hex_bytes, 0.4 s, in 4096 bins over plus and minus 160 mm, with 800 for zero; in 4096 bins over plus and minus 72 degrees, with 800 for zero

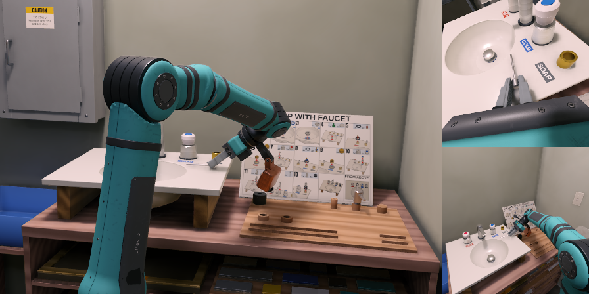R -10 369 1487, -73 64 26, 33 0 94, 14. Base. Camera 1328, 1 21 98, 100 -3 0

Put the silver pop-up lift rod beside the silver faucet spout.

9C182D6B68087787F4EDE800800800
